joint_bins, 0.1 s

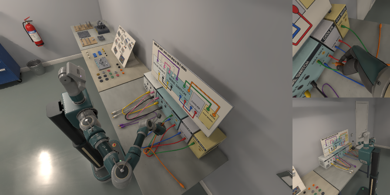R joints 95 82 -105 126 -134 59 -28, 525 -284 1044, 58 53 -62, 33 -85 -41, 2, tips 15 34 125, 16 57 126, 7 45 63, -10 44 56, -23 42 51. Torso joints 751. Base. Camera 158 -684 1979, 31 57 -76, 88 -48 1

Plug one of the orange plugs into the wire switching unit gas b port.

131 108 121 114 131 143 139 0 128 128 128 128 128 128 128 128 128 128 128 128 128 128 128 126 128 128 128
